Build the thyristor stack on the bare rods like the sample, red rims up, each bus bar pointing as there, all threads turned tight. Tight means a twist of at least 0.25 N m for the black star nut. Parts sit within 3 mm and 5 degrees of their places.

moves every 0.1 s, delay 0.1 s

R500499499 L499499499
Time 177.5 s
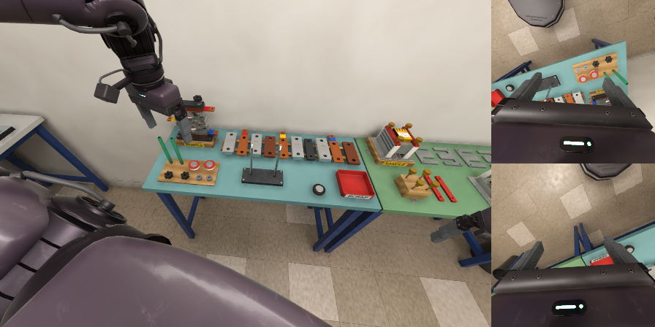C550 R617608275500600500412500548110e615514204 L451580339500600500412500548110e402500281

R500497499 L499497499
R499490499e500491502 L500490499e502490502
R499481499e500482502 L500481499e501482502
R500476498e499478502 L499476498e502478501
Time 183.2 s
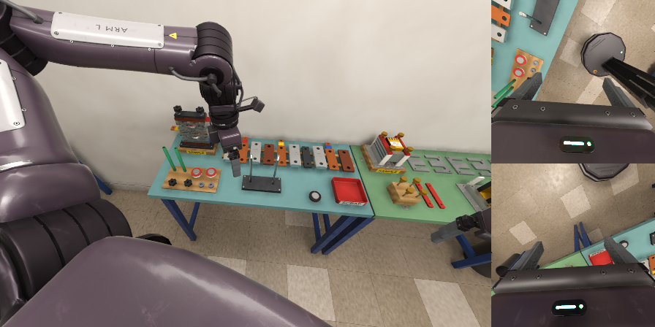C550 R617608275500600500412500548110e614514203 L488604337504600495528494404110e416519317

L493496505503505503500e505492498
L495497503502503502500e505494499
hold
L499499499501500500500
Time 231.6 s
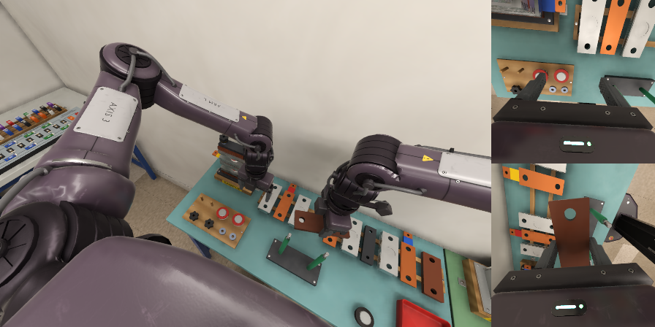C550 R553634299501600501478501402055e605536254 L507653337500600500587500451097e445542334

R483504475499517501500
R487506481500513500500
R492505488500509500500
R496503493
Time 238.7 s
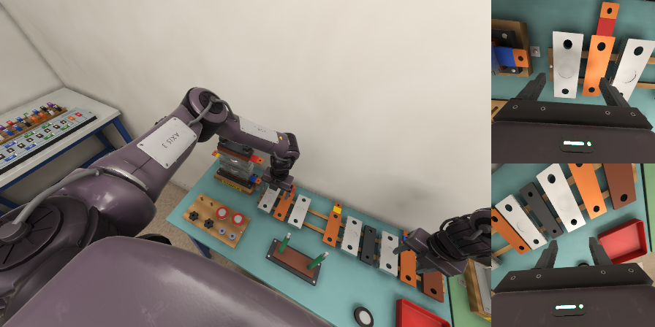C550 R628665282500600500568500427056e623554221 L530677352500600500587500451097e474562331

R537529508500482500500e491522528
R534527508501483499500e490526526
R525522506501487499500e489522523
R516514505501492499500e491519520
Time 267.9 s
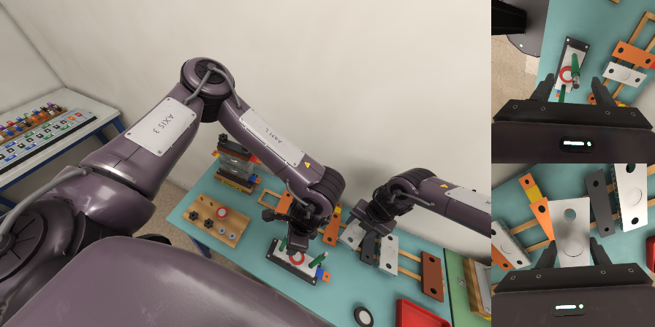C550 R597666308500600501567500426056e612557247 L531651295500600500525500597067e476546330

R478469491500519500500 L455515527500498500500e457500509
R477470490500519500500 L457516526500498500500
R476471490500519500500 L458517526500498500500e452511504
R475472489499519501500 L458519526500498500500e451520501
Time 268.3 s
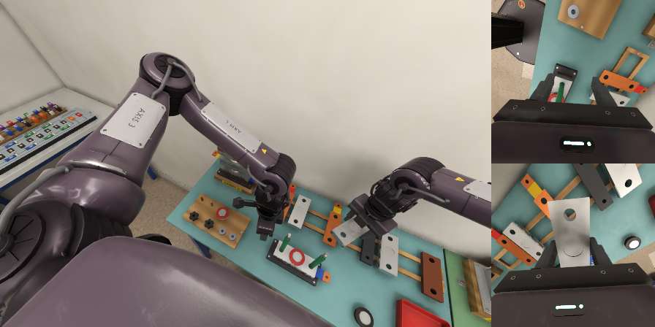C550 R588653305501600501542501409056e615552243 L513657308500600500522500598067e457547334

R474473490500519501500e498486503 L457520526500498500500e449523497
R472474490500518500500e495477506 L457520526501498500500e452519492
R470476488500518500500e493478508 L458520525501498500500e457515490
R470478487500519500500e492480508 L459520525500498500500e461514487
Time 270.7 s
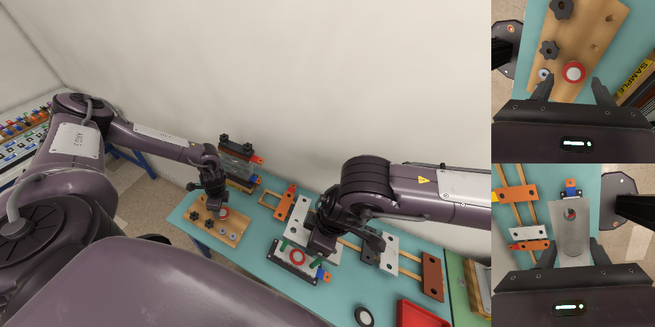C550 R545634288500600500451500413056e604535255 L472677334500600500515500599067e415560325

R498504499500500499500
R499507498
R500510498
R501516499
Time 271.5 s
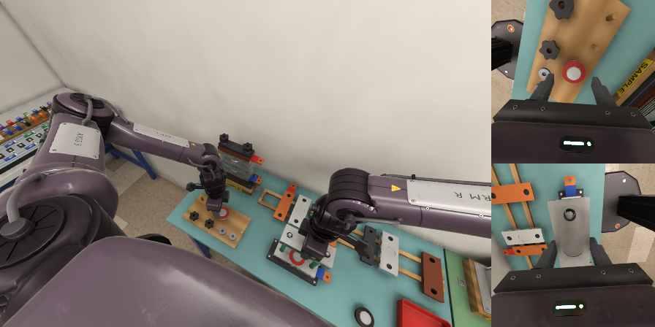C550 R544647288501600500451500413056e602542259 L473677334500600500515500599067e415560325

R500524498e496514506
R500535499e494520508
R500542499e493527509
R501538499e494524506
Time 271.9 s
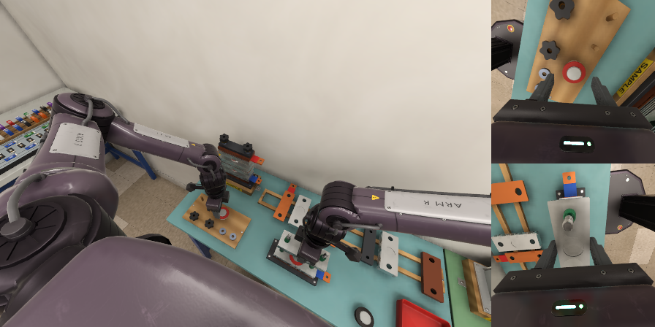C550 R545660288501600500451500413056e600548261 L473678334500600500515500599067e415560325

R501529499e495518504
R500519498e497513502
R500513497500500500512e497508502
R500506498
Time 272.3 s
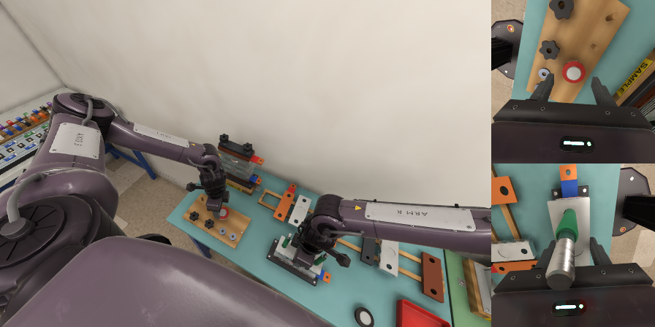C550 R545673288501600500451500413056e598558263 L473678334500600500515500599067e415560325

hold
hold
hold
hold
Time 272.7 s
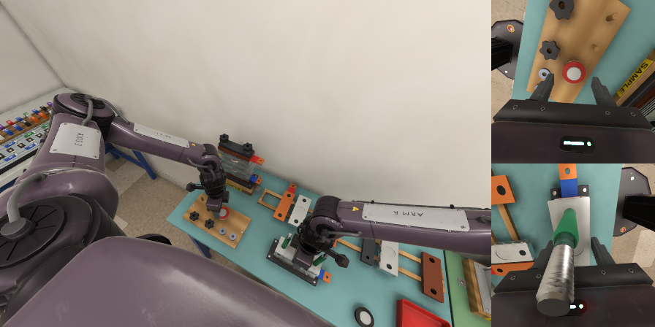C550 R545674288501600500451500413068e597559264 L473678334500600500515500599067e415560325

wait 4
R501500498
hold
hold
hold
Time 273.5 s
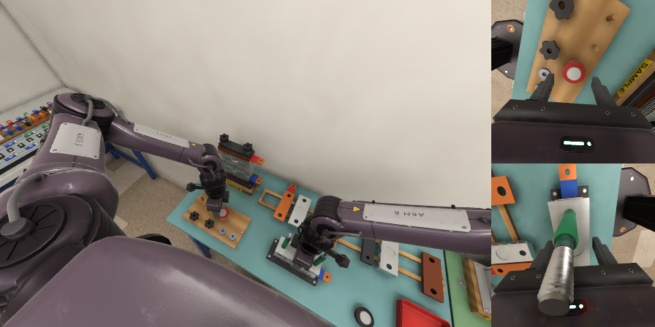C550 R545674288501600500451500413068e598558264 L473678334500600500515500599067e415560325

R501486499
R501472499
R500462499
R500458498500498500500
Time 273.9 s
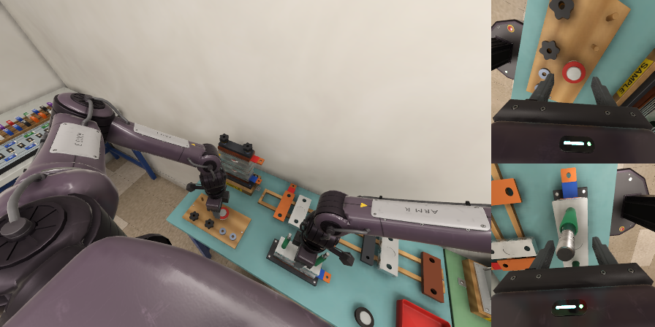C550 R545666288501600500451500413068e599555262 L473678334500600500515500599067e415560325

R501460500500492500500e503472495
R502465502500486500500
R505469507500483500500
R509473513500482500489
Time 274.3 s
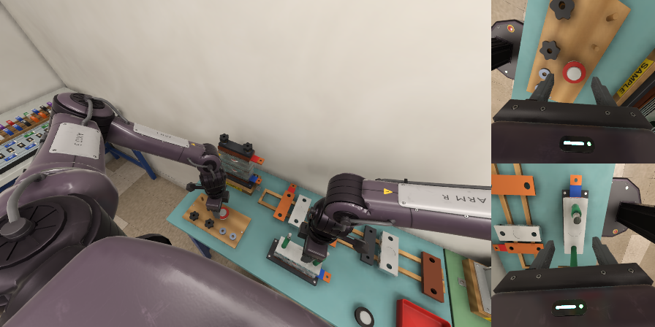C550 R546648289501600500465500406068e601543260 L473677334500600500515500599067e415560325

R513480520500482500500
R517488524500482500500
R520496526500482500500e496492501
R520502526500483500500e494494504
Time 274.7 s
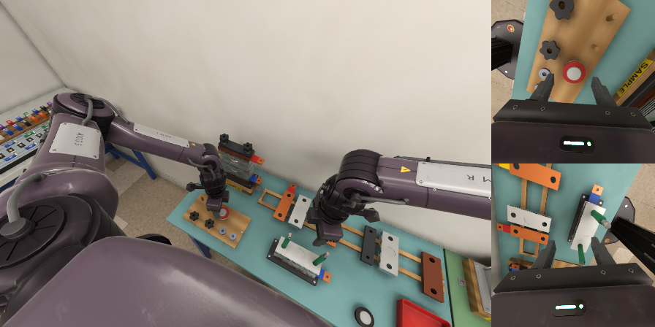C550 R552641299501600500492500400057e602536258 L473677334500600500515500599067e415560325

R521508524500482500500
R522513521501482500500
R523517518501482500500
R522519515501482500500
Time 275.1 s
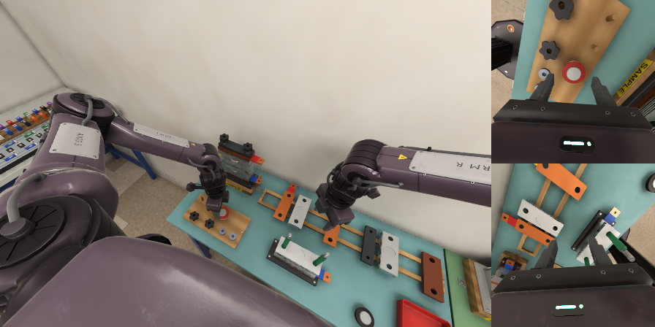C550 R561646310500600500520500402057e600535259 L473678334500600500515500599067e415560325

R522521513500482500500
R522523510500482500500e499518505
R522524508501482500500e503523502
R521525506501482500500e505526500
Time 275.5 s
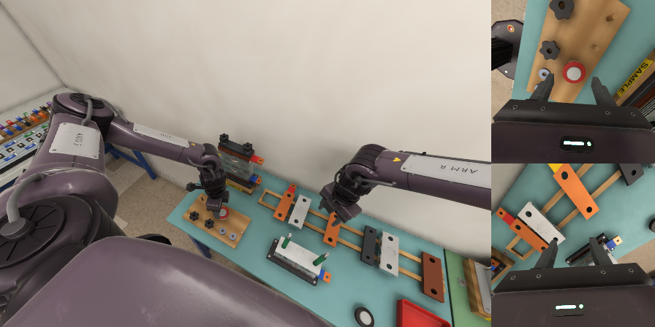C550 R572657316500600500549500413057e599543261 L473677334500600500515500599067e415560325

R521526505501482500500e502528501
R521526503500482500500e500525502
R521526502500482500500e499525503
R519527502501482500500e497522502
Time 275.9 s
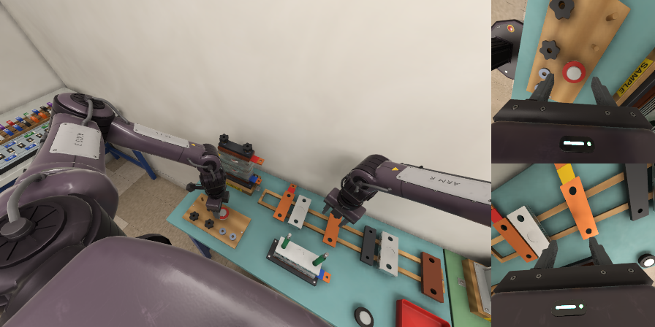C550 R580668318500600500569500427057e600552261 L472678334500600500515500599067e415561325

R518525501501484499500e496520502
R516520501501486499500e497521501
R513517500500488500500e496520501
R510514499500491500500e496517500
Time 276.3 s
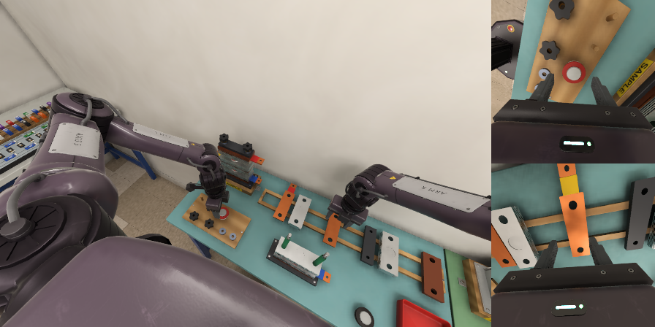C550 R588678319500600500584500446057e600560261 L472677334500600500515500599067e415560325

R505507498501495500500e499512500
R502501498e499503501
R501499498500500500500e497502503
R500499499
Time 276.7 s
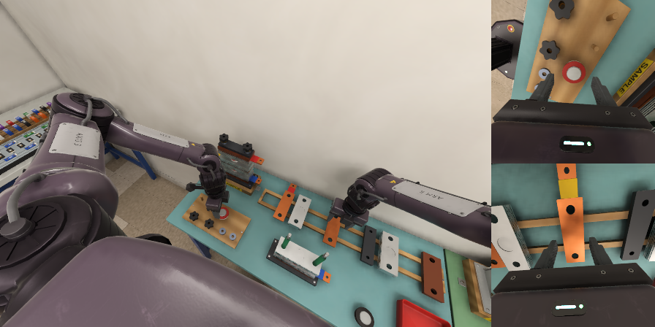C550 R590681319500600500587500451057e599564261 L472677334500600500515500599067e415560325

hold
R500501498
R500508498
R500516498
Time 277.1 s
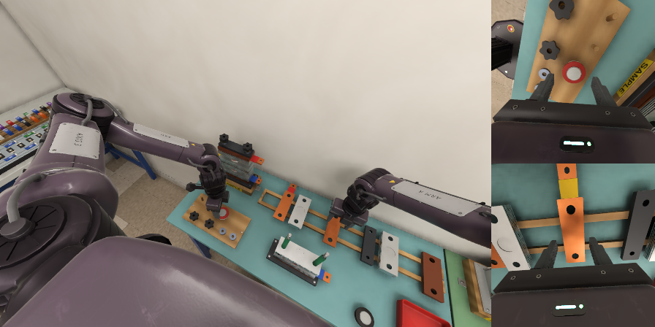C550 R590682319500600500587500451057e599565261 L472678334500600500515500599067e415560325

R500519498
R500518499
R500515499
R500511498
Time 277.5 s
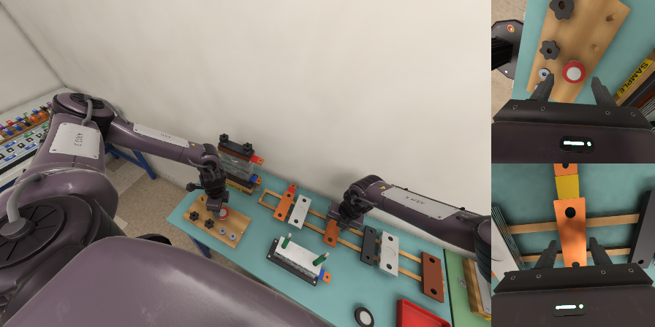C550 R590690319500600500587500451057e596571262 L472678334500600500515500599067e415560325

R500505498
hold
hold
R500499498500500500460
R500500498500500500460
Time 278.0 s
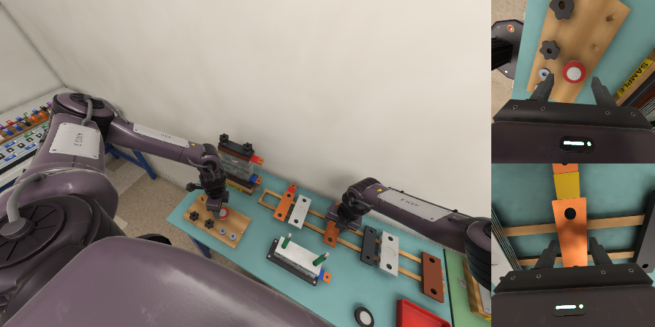C550 R590693319500600500587500451057e594573262 L472677334500600500515500599067e415560325

R500500499500500500460
R500499499500500500460
R500499498501500500490
R500499498501500500490
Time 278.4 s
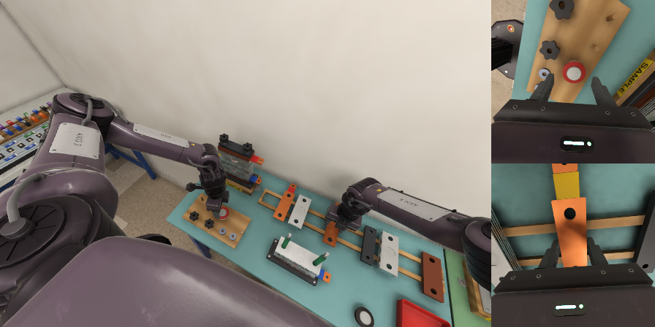C550 R590693319500600500587500451048e594573263 L472677334500600500515500599067e415560325

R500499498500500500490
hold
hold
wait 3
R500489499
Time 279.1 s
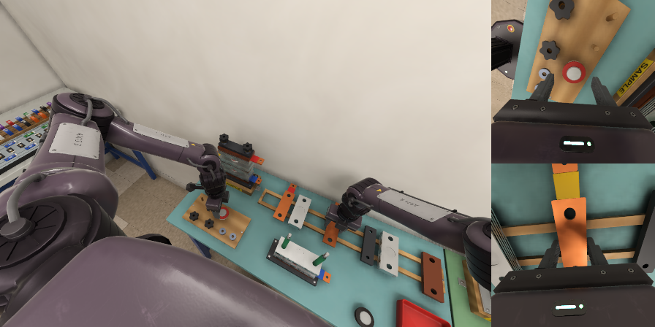C550 R590693319500600500587500451048e594573262 L472677334500600500515500599067e415560325

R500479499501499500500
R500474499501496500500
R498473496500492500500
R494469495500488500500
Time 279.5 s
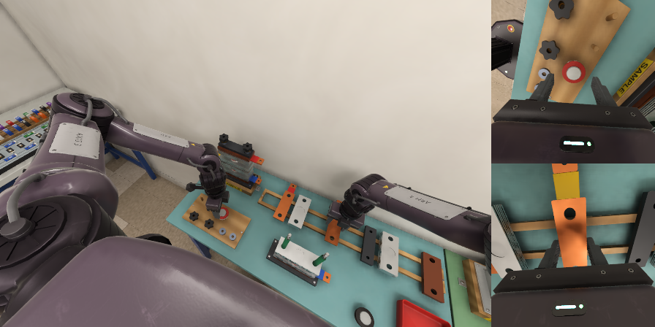C550 R589686319500600500589500454048e598568261 L472677334500600500515500599067e415560324

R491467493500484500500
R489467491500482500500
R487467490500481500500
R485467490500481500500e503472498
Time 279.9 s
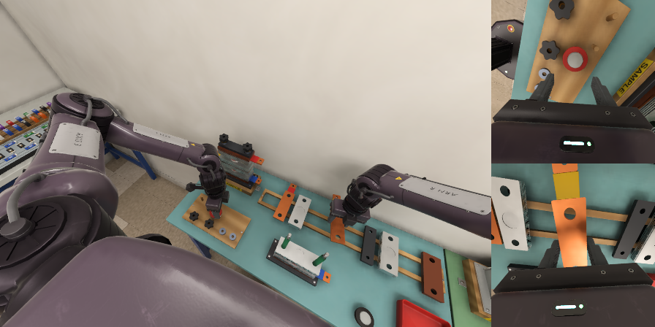C550 R586673317500600500597500475048e602557259 L472677334500600500515500599067e415560325

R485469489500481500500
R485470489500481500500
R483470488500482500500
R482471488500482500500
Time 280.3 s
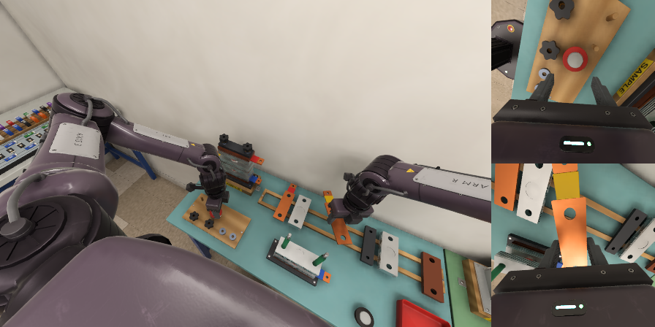C550 R579660312501600500600499505048e604545257 L472678334500600500515500599067e415560325

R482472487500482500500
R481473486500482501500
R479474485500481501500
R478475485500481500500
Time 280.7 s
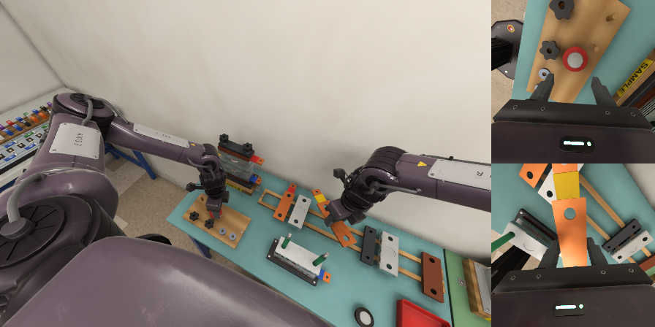C550 R571648307500600500594500533048e604536254 L472678334500600500515500599067e415560325

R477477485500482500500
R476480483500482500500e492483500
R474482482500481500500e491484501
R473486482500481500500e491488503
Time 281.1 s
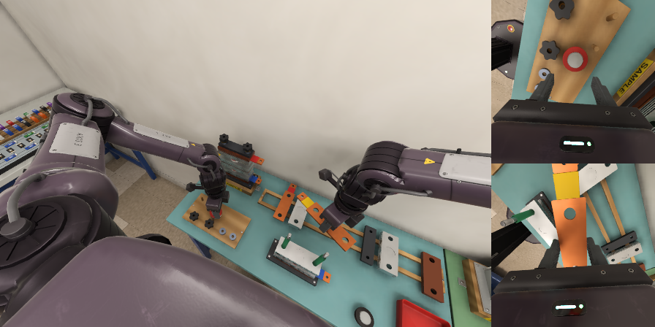C550 R560638301500600500581500559048e602528254 L472678334500600500515500599067e415560325

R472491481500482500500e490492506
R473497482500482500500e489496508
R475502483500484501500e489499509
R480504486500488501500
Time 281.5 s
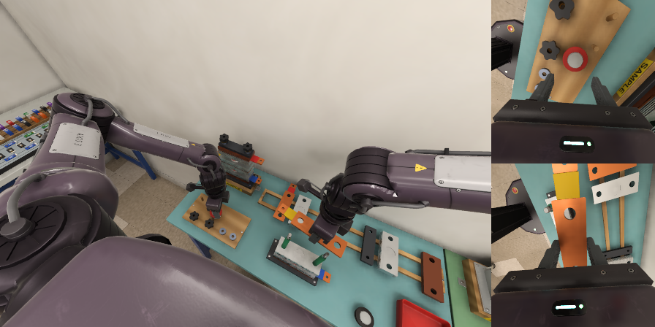C550 R547634293501600500558500582048e596523257 L473677334500600500515500599067e415560325

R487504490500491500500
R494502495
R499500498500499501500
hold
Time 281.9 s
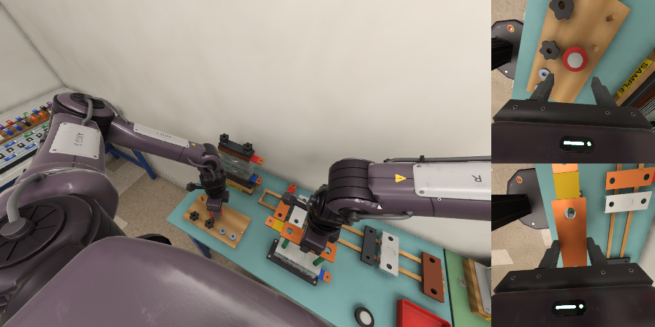C550 R542636290501600500549500587048e594524259 L473677334500600500515500599067e416560325

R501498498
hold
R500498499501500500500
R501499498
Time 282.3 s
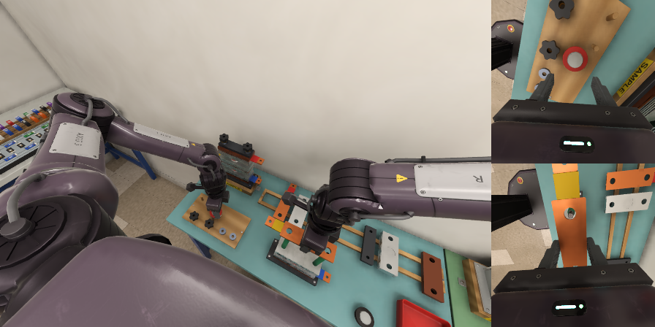C550 R542637289500600500549500587048e595524259 L473677334500600500515500599067e415560325

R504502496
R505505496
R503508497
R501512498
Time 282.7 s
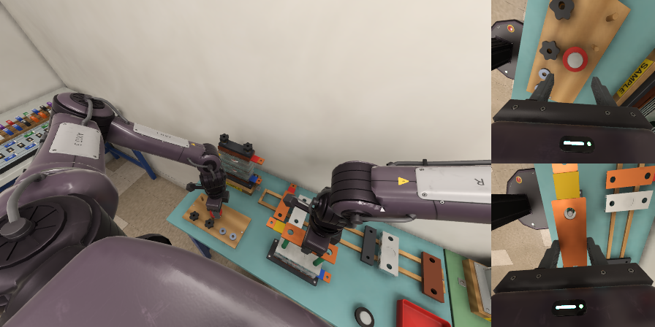C550 R543638289500600500548500587048e596525259 L473677334500600500515500599067e415560325

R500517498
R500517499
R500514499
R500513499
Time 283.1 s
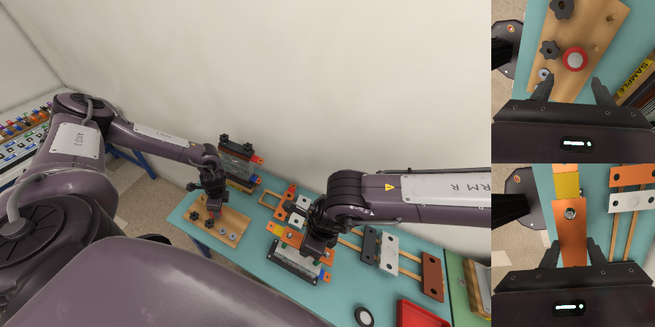C550 R543646289500600500549500587048e595530261 L473677334500600500515500599067e415560325

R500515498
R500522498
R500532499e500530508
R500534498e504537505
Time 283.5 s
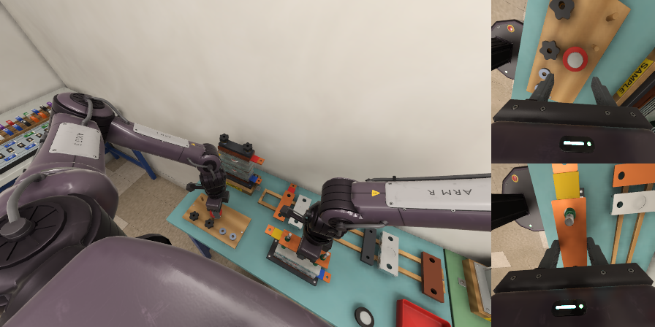C550 R543654289500600500549500587048e594536264 L473677334500600500515500599067e415560325

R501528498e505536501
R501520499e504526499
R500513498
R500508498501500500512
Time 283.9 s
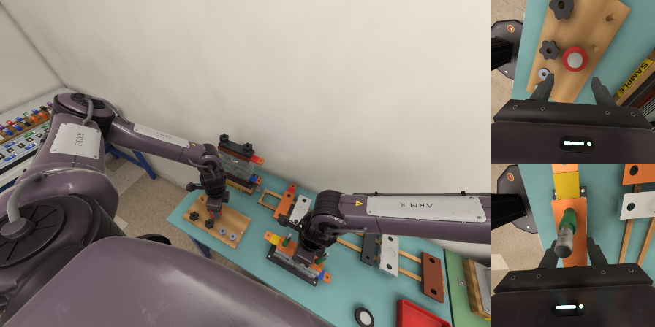C550 R543667289500600500549500587048e595550265 L473677334500600500515500599067e415560325

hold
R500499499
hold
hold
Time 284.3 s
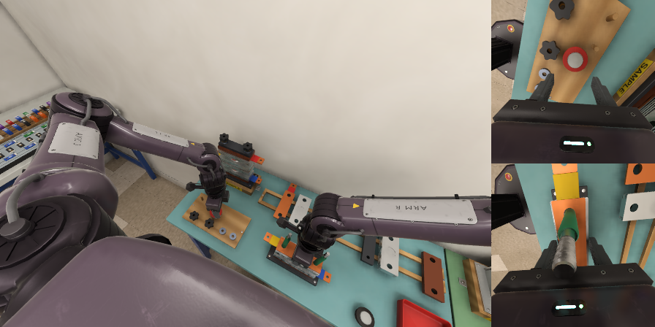C550 R543669289500600501548499587060e595552266 L473677334500600500515500599067e415560325

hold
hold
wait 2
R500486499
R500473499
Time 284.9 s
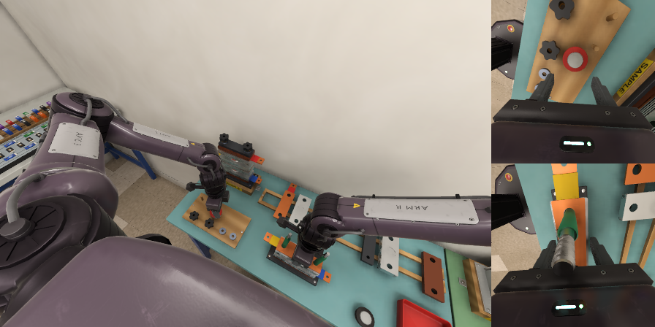C550 R543669289500600501549499587060e595552266 L473677334500600500515500599067e415560325

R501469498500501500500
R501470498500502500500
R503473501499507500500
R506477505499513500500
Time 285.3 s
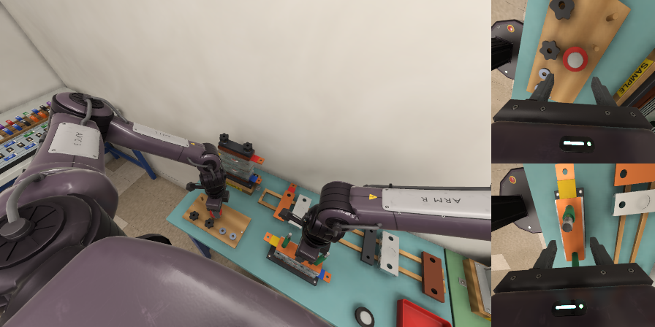C550 R544655289500600501551499586060e598544263 L473677334500600500515500599067e415560325

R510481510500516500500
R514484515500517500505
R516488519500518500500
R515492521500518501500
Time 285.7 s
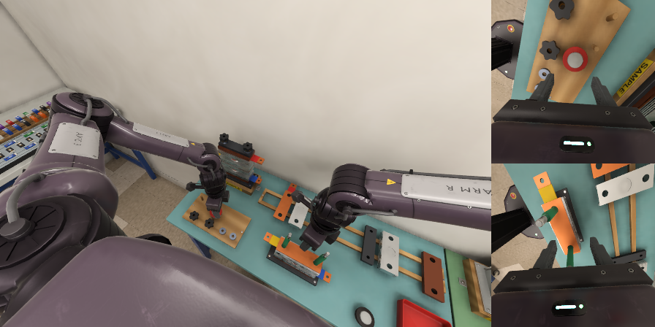C550 R548647295500600500571500571060e601540260 L473677334500600500515500599067e415560325

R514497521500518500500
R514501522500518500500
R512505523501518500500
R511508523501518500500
